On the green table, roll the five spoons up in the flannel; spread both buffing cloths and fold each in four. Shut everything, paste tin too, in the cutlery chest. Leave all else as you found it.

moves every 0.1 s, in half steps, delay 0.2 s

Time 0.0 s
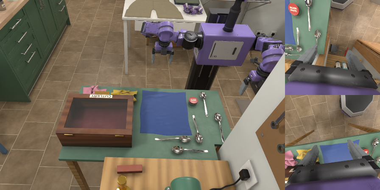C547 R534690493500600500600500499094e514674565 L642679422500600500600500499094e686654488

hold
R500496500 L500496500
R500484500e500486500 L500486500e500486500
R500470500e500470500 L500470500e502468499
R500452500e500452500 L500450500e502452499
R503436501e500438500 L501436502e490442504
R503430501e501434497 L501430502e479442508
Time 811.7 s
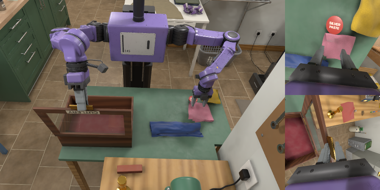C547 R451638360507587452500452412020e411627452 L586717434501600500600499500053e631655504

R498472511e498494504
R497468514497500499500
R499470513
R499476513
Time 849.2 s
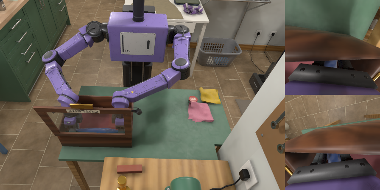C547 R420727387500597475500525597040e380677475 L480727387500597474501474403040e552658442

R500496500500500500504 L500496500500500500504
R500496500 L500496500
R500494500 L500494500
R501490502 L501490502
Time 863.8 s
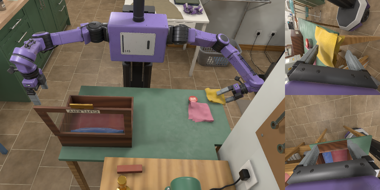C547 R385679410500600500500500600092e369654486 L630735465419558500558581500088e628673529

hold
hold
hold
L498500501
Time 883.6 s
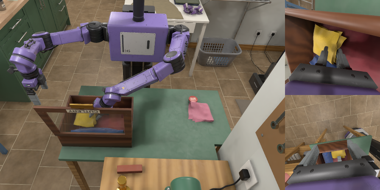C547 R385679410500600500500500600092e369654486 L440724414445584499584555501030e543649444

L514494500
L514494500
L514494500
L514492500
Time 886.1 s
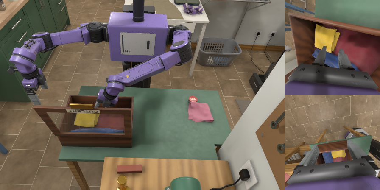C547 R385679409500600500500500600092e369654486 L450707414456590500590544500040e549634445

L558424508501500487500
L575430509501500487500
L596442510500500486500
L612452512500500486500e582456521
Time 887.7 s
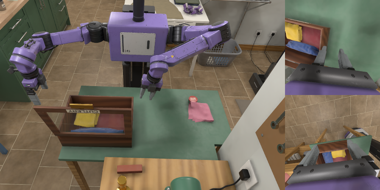C547 R385679410500600500500500600092e369654486 L514690422479598500598521501040e596618463

L624516516500500488500e574522557
L621516515502500489500e571526559
L621518515502500489500e568532561
L621520515502500489500e566538562
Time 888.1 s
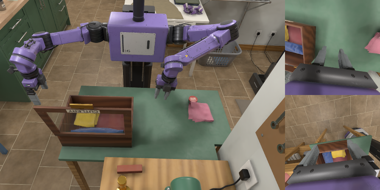C547 R385679410500600500500500600092e369654486 L533692424485599499599515501040e609622472

L619524516501500490500e564548563
L622528517501500490500
L621534518501500490500
L619540516501500490500
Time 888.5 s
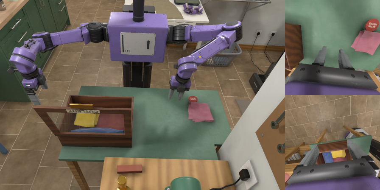C547 R385679410500600500500500600092e369654486 L552695426489599500599511501040e619629483

L617544516501500490500
L614548515501500490500
L611552515501500490500
L605556516501500490500
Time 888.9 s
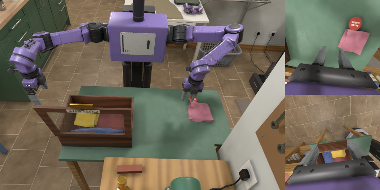C547 R385679410500600500500500600092e369654486 L570702429494600500600506501040e627639494

L594558514
L581560512500500493500
L565556509
L546548506501500494500
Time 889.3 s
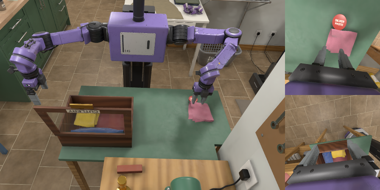C547 R385679410500600500500500600092e369654486 L586710431498600500600502501040e631650503

L528530503
hold
hold
hold
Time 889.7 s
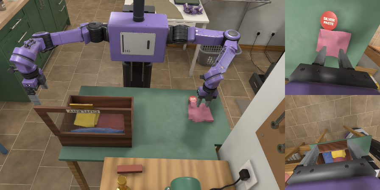C547 R385679410500600500500500600092e369654486 L592716432500600500600500501040e631653505

hold
L500506500
L500512500
L500520500
L500526500
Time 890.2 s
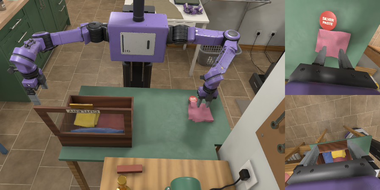C547 R385679410500600500500500600092e369654486 L592717432500600500600500501040e631653505

L500530500
L500534500
L500536500
L501536502
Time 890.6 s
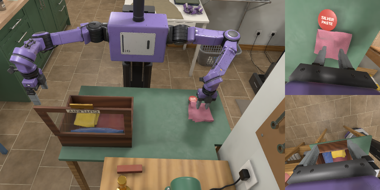C547 R385679410500600500500500600092e369654486 L592721432500600500600500501040e631653505

L500534500
L500530500
L498524501
L500518500
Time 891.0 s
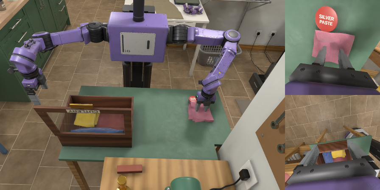C547 R385679410500600500500500600092e369654486 L592727432500600501600500501040e631652503

hold
L500506500
hold
hold
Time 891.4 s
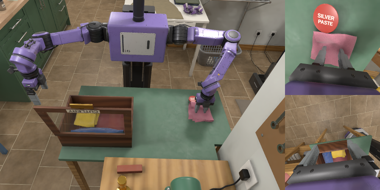C547 R385679410500600500500500600092e369654486 L592729432500600500600500501040e631652503

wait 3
L500502500
hold
L500504500
hold
hold
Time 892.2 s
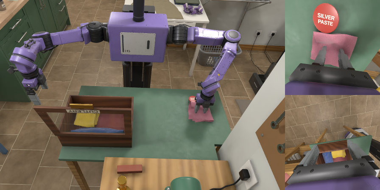C547 R385679410500600500500500600092e369654486 L592730432500600500600500501040e631652503

L504502500
L511504498
L518504495497502499500
L523504495
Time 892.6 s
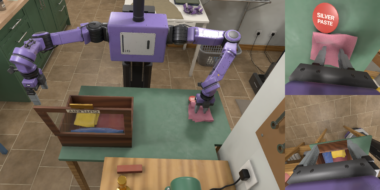C547 R385679410500600500500500600092e369654486 L592730432500600500600500501040e631652503

L527502494
L530502495
L533502496
L532502498
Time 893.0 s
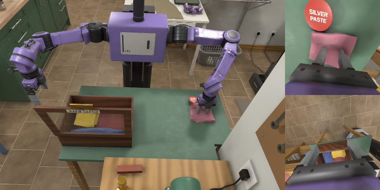C547 R385679410500600500500500600092e369654486 L596731431500600499600500500040e631654505

L533502500
L533502500
L535504499
L533502500
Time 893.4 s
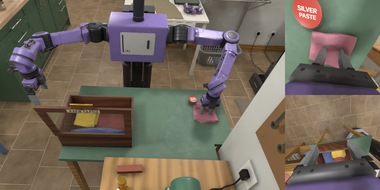C547 R385679410500600500500500600092e369654486 L601731431500600499600500500040e631656507

L533502500
L533502500
L535502499
L535502499
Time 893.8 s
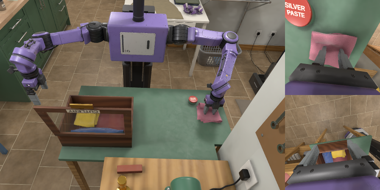C547 R385679410500600500500500600092e369654486 L607731431500600499600500500040e631658509

L535502499
L533502500
L533502500
L533502500
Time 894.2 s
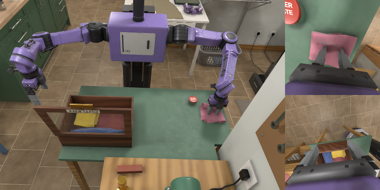C547 R385679410500600500500500600092e369654486 L612731431500600499600500500040e631660511

L535502499
L535502499
L533502500
L529502501
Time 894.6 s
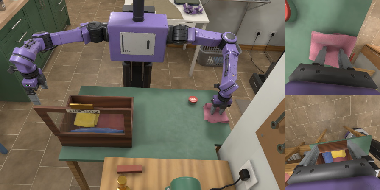C547 R385679410500600500500500600092e369654486 L617731431500600499600500500040e631661512

L524502501
L519504500
hold
hold
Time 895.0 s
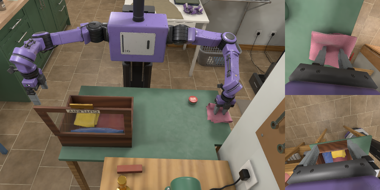C547 R385679410500600500500500600092e369654486 L621731431500600499600500500040e631662513

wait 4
L503502501
L504502500
L507502500
L510504501
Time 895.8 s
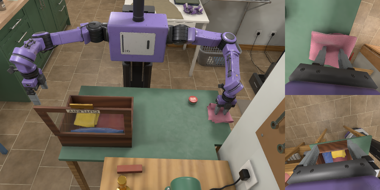C547 R385679410500600500500500600092e369654486 L622731431500600499600500500040e631662513

L513504501503498501500
L513502501
L512502500
L510502501
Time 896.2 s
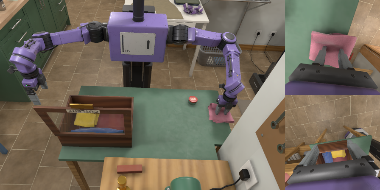C547 R385679410500600500500500600092e369654486 L623731431500600500600500500040e631662513

hold
hold
hold
hold
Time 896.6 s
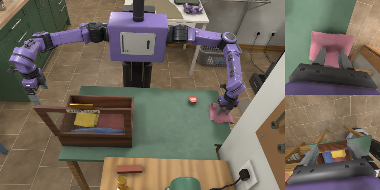C547 R385679410500600500500500600092e369654486 L625731431500600500600500501040e631662513

L500488500500500500503
L502474499497500499509
L502458499
L504448500496500500508
L509454499494500513500
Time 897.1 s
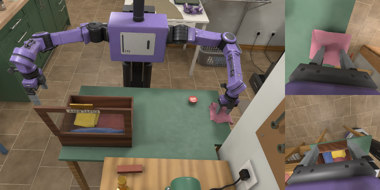C547 R385679409500600500500500600092e369654486 L625728431500600499600500501049e631663514

L516462499492500529508
L533476500492500540500
L545482500491498546506
L549492502491498549500
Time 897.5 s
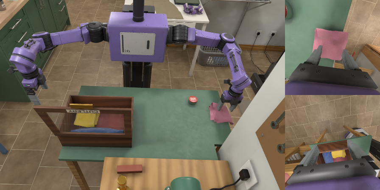C547 R385679410500600500500500600092e369654486 L627721431489599496599511501065e631665517

L545496500491496549506
L540508500491496549500
L535520499491496549507
L528530499491496549500
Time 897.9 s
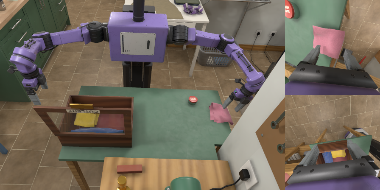C547 R385679410500600500500500600092e369654486 L634721431463592491593538501077e631666516

L522536500491496549500
L514536503491494546500
L511534502492492540500
L499532498492490536505
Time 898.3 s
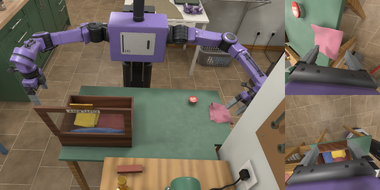C547 R385679410500600500500500600092e369654486 L637726431439578487579562500084e631658508

L482532495494492535500
L464526492494494532500
L449516494497498525500
L446504497497498518500
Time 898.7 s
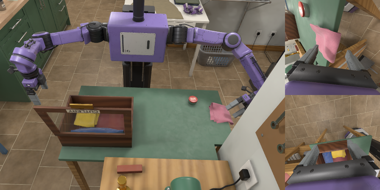C547 R385679410500600500500500600092e369654486 L636731431426564482565576501089e629653496

L452496500
L467494500
L481496500
hold
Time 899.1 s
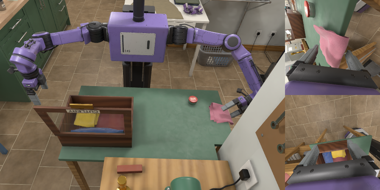C547 R385679410500600500500500600092e369654486 L628732431421558480559581500089e630653498

hold
hold
hold
hold
hold
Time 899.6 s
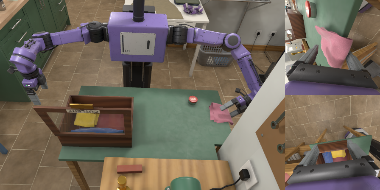C547 R385679410500600500500500600092e369654486 L627731431421558480559581500089e630654499

L500498500
L500494500501500502494
L501492502
L501490502501500502494
L501490502
L501490502500500500491
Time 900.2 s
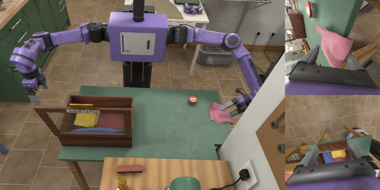C547 R385679410500600500500500600092e369654486 L627731431421558481559581501077e630654499

L503492501
L507492500499500503491
L510494501
L512494500500500504488
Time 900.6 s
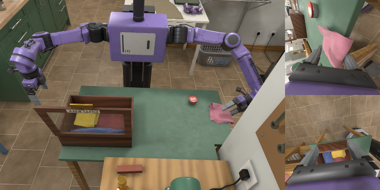C547 R385679410500600500500500600092e369654486 L627729431421558481559581501059e630654500

L512494500
L509494499500500504480
L509494499
L509494499499500503486
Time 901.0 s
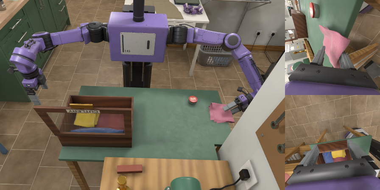C547 R385679410500600500500500600092e369654486 L629728431419556481557582501033e630653498

L510498501
L510502501500500500492
L510506501
L507506500500500500493
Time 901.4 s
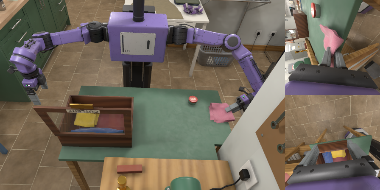C547 R385679410500600500500500600092e369654486 L631728431419555481556583501013e629653496

L506506501500500500493
L504504500500500500494
hold
hold
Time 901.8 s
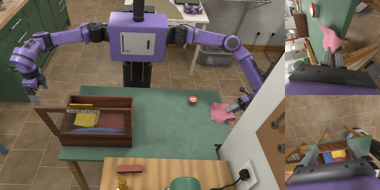C547 R385679410500600500500500600092e369654486 L632729431419555481556583501013e629654494

hold
hold
L500492500
L498484501499500498500
L496470500500502496500
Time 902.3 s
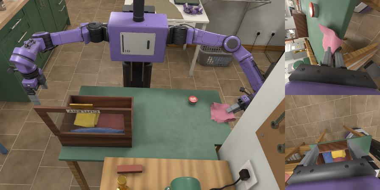C547 R385679410500600500500500600092e369654486 L632729431419555481556583501013e629654494

L494462502498502494500
L489454502499502491500
L485452502498502489500
L481452500500500488500
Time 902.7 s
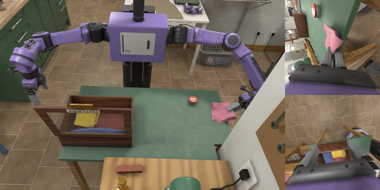C547 R385679410500600500500500600092e369654486 L632723431420558481559581500013e630653501

L482452497499500487500
L483452496500500486500
L485452498500500486500
L481450500500500486500
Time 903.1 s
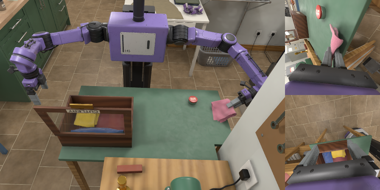C547 R385679410500600500500500600092e369654486 L629716431425563481564577500012e631664513

L481450500500500486500
L479450501499500487500
L478452500499500487500
L476456499499500487500
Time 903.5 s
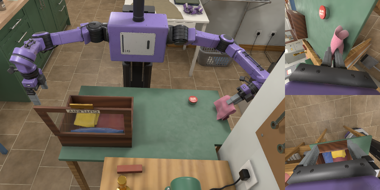C547 R385679410500600500500500600092e369654486 L626708431430569481570571500012e630668518

L475458497501500487500
L471460499500500488500
L468462499501500490500
L466464498499500491500
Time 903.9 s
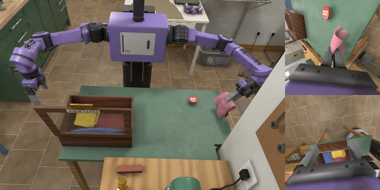C547 R385679410500600500500500600092e369654486 L622701430435574480575566500012e630668520

L463466498500500493500
L461468499500500493500
L457470499500500493500
L454470498500502493500
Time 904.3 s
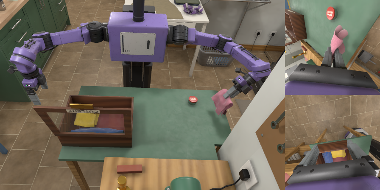C547 R385679410500600500500500600092e369654486 L616696430439577480578562500012e630669521

L454474498500502493500
L454476498500500493500
L457482499500500493500
L464484499
